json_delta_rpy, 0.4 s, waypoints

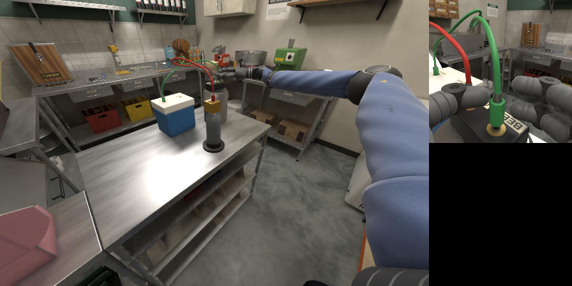R 1086 -232 1144, 35 94 -7, 94 -35 0, 22, tips 0 -23 159, 15 22 160, -15 21 160. Base. Camera 143 -24 1342, 78 -16 -60, -20 -98 0

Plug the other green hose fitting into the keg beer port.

{"arm": {"position": {"x": 0.2, "y": -0.1, "z": 3.7}, "grip": 0.06, "thumb": {"thumb_x": 0.0, "thumb_y": 6.4, "thumb_z": 0.0}, "index": {"index_x": 0.0, "index_y": -8.3, "index_z": 0.1}, "middle": {"middle_x": 0.0, "middle_y": -8.4, "middle_z": 0.0}}}
